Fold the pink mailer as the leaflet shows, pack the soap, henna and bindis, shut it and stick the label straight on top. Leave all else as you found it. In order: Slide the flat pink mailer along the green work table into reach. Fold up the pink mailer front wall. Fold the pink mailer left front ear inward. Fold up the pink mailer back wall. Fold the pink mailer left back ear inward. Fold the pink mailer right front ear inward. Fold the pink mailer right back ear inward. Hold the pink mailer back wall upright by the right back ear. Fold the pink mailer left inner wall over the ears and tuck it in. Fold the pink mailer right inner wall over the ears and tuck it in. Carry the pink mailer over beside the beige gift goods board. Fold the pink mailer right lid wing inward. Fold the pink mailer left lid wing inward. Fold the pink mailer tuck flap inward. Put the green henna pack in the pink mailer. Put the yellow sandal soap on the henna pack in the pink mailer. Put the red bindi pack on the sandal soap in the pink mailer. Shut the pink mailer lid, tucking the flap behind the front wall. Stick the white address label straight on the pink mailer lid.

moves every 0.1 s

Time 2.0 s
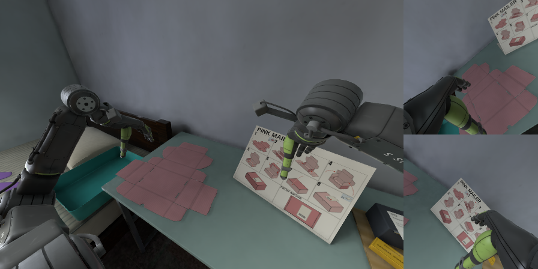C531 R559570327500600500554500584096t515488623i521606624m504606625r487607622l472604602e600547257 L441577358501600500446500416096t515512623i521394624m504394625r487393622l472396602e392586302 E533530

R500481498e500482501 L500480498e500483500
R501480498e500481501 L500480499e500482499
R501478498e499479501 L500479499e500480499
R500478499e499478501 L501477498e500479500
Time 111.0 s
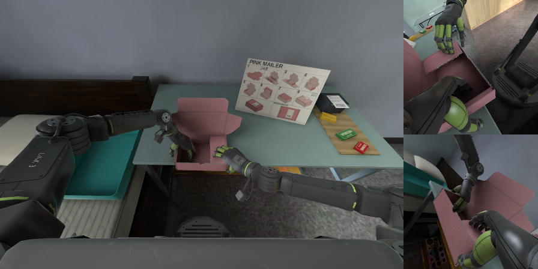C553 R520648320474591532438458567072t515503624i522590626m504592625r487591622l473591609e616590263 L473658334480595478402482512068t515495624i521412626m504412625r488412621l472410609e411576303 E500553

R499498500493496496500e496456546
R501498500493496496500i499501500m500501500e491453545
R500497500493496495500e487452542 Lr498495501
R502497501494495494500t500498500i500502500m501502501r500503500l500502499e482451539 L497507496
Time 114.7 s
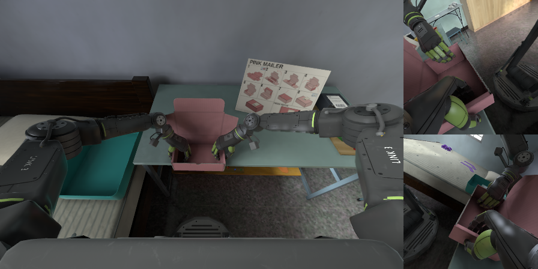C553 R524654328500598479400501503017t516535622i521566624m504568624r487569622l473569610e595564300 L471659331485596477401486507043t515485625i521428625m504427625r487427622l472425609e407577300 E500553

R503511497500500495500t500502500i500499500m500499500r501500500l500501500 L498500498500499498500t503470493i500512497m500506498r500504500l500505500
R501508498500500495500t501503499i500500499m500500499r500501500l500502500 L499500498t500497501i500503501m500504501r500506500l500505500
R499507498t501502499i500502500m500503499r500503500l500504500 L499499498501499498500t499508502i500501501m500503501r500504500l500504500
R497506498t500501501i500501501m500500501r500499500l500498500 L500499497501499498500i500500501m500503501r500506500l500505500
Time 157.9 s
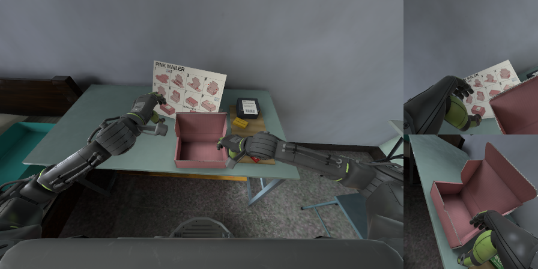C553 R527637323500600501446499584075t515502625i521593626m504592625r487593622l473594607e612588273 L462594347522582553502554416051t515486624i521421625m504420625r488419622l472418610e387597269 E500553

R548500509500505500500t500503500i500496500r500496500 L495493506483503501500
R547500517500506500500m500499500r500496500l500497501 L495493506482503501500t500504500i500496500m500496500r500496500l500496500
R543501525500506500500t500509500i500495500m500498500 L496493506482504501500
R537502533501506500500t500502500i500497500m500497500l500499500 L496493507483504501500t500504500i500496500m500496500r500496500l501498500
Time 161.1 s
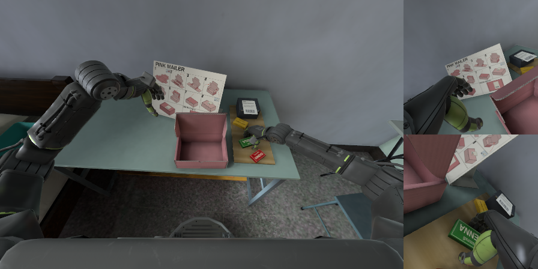C553 R562659355499600501470499595064t515507625i521586625m504586625r487587622l473589609e612589271 L459590350522597510493512401065t515493624i521414625m504413625r487413622l473412610e390584284 E500553

hold
Rt500511500i500488500m500488500r500488500l500489500
Rt500508500i500495500m500495500l500498499
Rt500500499i500499500m500501500r500495500l500497500
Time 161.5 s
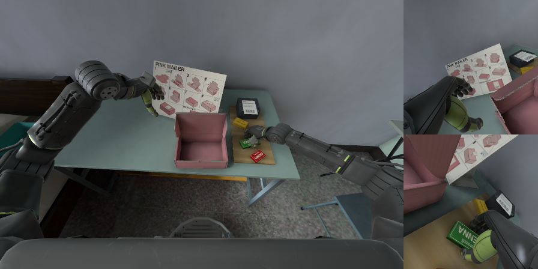C553 R562659355499600501470499595044t515516625i521575626m504575626r487574622l473576609e612589271 L459590350522597510493512401065t515493624i521414625m504413625r487413622l473412610e390584284 E500553

Rt500505499i500498500m500500499r500499499
Rt500510498i500496499m500499499r500498499
Rt500512498i500495499m500498499
Rt500513498i500493499m500496500r500499500l500497500
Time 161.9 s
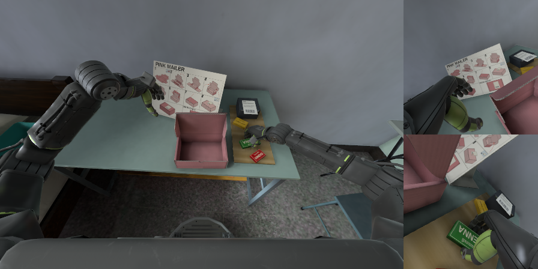C553 R562659355499600501470499595042t516517624i521575625m504575625r487574622l473573610e612589271 L459590350522597510493512401065t515493624i521414625m504413625r487413622l473412610e390584284 E500553

hold
hold
Rm500496499
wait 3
R500498500
hold
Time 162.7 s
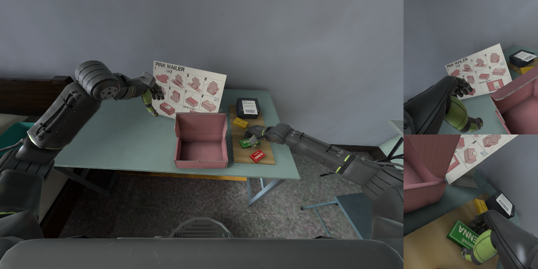C553 R562659355499600501470499595042t516517624i521574626m504574625r487574622l473570610e612589271 L459590350522597510493512401065t515493624i521414625m504413625r487413622l473412610e390584284 E500553

hold
hold
R500476499
R499454497
R494449489501502500500t499511499r501498500
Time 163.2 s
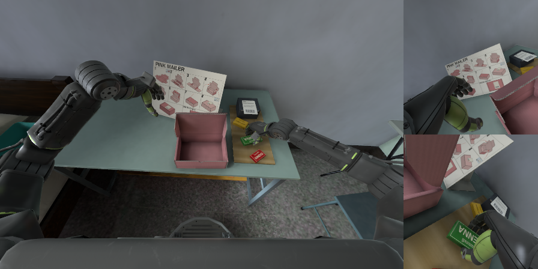C553 R562649355499600501470498595042t516517624i521574626m504574625r487574622l473570610e615585270 L459590350522597510493512401065t515493624i521414625m504413625r487413622l473412610e390584283 E500553

R488458477500504500500
R482471465500506500500
R478484457500507500500
R474493453499508500500e502504493
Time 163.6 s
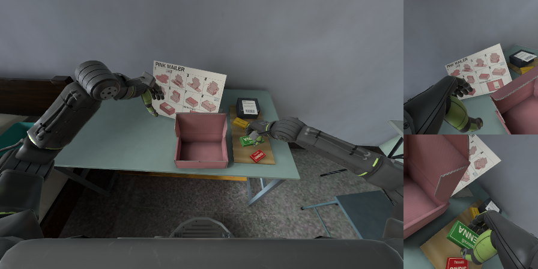C553 R555637341499600502478498598042t515517625i521574626m504574625r488574622l473570610e619582266 L458590350522597510493512401065t515493624i521414625m504413625r487413622l473412610e390584284 E500553

R472496453499509500500e497509498
R466497457499509500500e489517506
R460497464500508500500
R454498474500507499500
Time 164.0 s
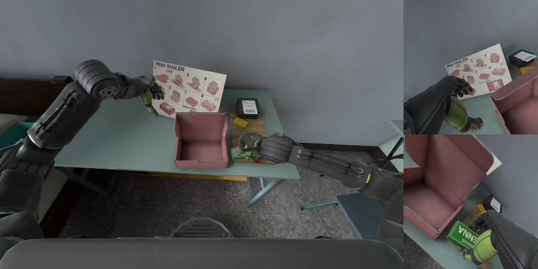C553 R543635326499600502490498599042t515517625i521574626m504574625r488574622l473570610e615588268 L458590350522597510493512401065t515493624i521414625m504413625r487413622l473412610e390584284 E500553

R449499483499506499500
R446499493499505500500
R446500502500504500500e445523531
R448500509500503500500e445515529
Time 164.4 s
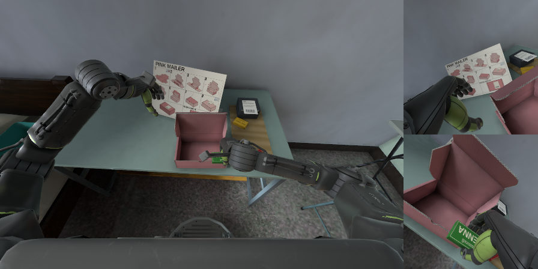C553 R519635320499600501499498600042t515517625i521574626m504574625r488574622l473570610e594602280 L459590350522597510493512401065t515493624i521414625m504413625r487413622l473412610e391584284 E500553

R450501516500503500500e447509526
R456502526
R464502531
R480501521
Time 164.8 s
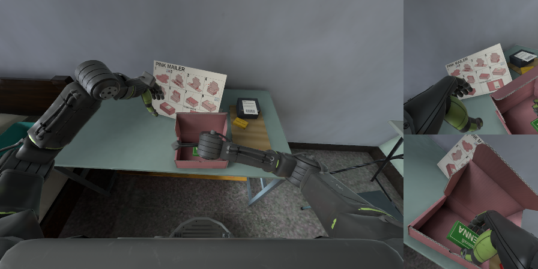C553 R501636329500600501502499600042t515517625i521574626m504574625r488574622l473570610e574604290 L459590350522597510493512401065t515493624i521414625m504413625r487413622l473412610e391584284 E500553

R494500507
hold
hold
R502499499
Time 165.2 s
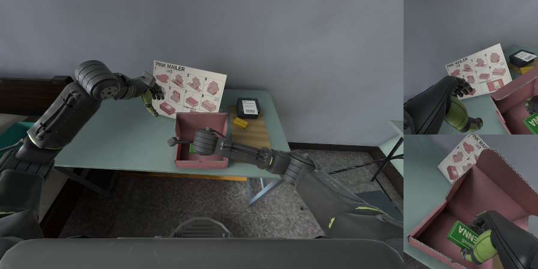C553 R498637333500600501502499600042t515517625i521574626m504574625r488574622l473570610e572604291 L459590350522597510493512401065t515493624i521414625m504413625r487413622l473412610e391584284 E500553

Rt501512498r500498499
R502499500
R503500500
hold
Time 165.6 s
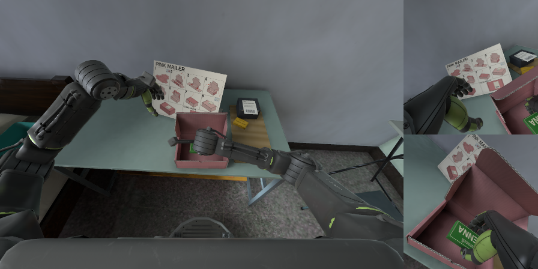C553 R498637333500600501502499600042t516517624i521574626m504574625r488574621l473570610e572604291 L459590350522597510493512401065t515493624i521414625m504413625r487413622l473412610e391584284 E500553

hold
hold
R501511504500498500500
R501524510500496500500
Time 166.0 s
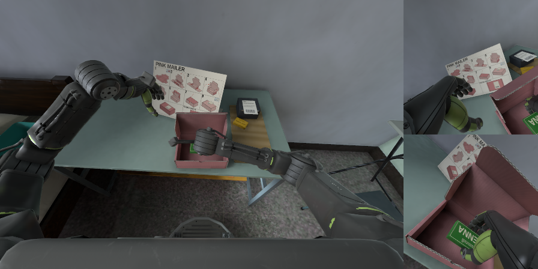C553 R498637333499600502501498600042t516517624i521574626m504574625r488574621l473570610e573604290 L459590350522597510493512401065t515493624i521414625m504413625r487413622l473412610e391584284 E500553

R502530511500495500500t500512498r500499500
R502530509501496500500e503504496
R501531505e501505495
R501530501500499500500
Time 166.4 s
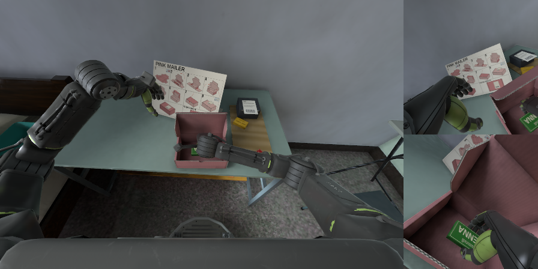C553 R498650338500600502495498600042t516517624i521574626m504574625r488574622l473570610e574606288 L459590350522597510493512401065t515493624i521414625m504413625r487413622l473412610e391584284 E500553

R500521499
R500510499
R500505499
R501505499
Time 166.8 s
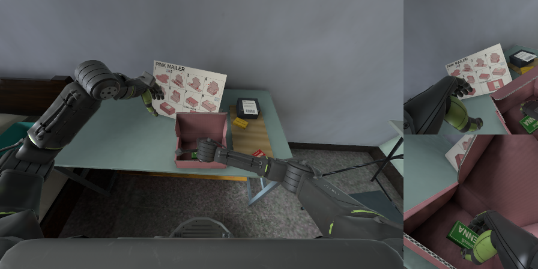C553 R498659338500600501495499600042t516517624i521574626m504574625r488574622l473570610e573608286 L459590350522597510493512401065t515493624i521414625m504413625r487413622l473412610e391584284 E500553

R501503499
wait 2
R501500499t500506499i500497499m500498499r500499500
Rt500499500i500499500m500499500r500499500
Rt500498500i500502500m500502500r500502500l500502500
Rt500496500i500504500m500505500r500505500l500505500
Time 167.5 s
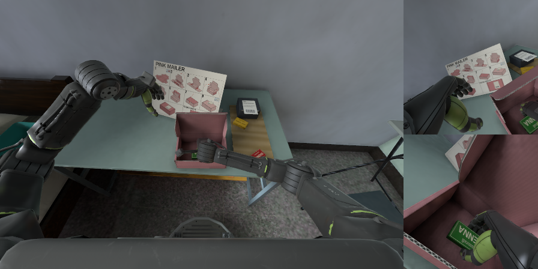C553 R498660338500600501495499600045t516515624i521575626m504575625r488574622l473571610e573608286 L459590350522597510493512401065t515493624i521414625m504413625r487413622l473412610e391584284 E500553

Rt500491500i500511500m500511500r500512500l500516500
Rt500493500m500509500r500509500l500513500
Rt500496500i500506500m500505500r500506500
Ri500501500l500503499
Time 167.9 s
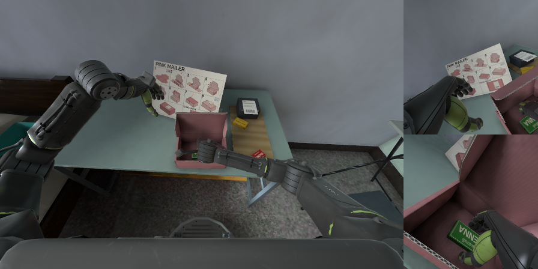C553 R498660338500600501495499600062t515508624i521585626m504585625r488585622l473585610e573608286 L459590350522597510493512401065t515493624i521414625m504413625r487413622l473412610e391584284 E500553

R501486499t500501500
R501464497
R503450492501499500500e508486511
R507449484501498499500e512484510
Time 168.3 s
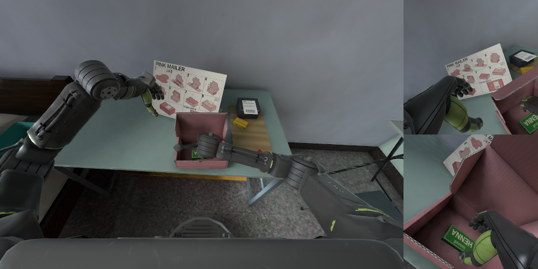C553 R499645336500600502494498600061t515509624i521585626m504585625r488586622l473587609e575605288 L459590350522597510493512401065t515493624i521414625m504413625r487413622l473412610e391584284 E500553

R516460475501495498500m500501500l500501500
R525475465501492496500
R533488462502490495500t500497500i500503500m500503500r500503500
R539494468503489495500
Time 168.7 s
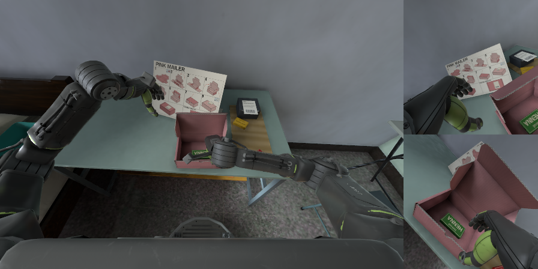C553 R510636322505600506482495598064t515507624i521587626m504587625r488587622l473588609e586602286 L459590350522597510493512401065t515493624i521414625m504413625r487413622l473412610e391585284 E500553

R540497478502488495500t500494500i500505500m500505500r500505500l500503500
R538499486502489495500r500504500e541481482
R535500492502490495500t500494500i500506500m500506500r500506500l500504499e537479483
R533499495502491495500i500504500l500505498e534479481
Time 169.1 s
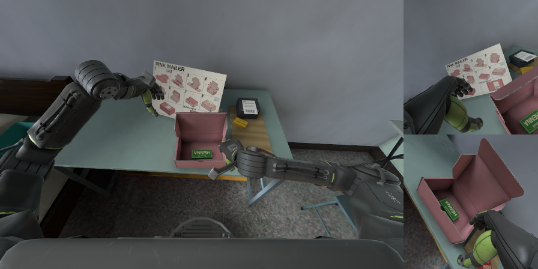C553 R526635317511599511466494594076t515501624i521593626m504593625r487593622l473593608e604594278 L459590350522597510493512401065t515493624i521414625m504413625r487413622l473412610e390584284 E500553

R532499500502490495500t500494500i500506500m500506500r500505500l499506497e532477480
R533500507503490495500e530475480
R533500517503489495500t500495500i500505500m500505500r500505500l499506498
R532500529503487494500
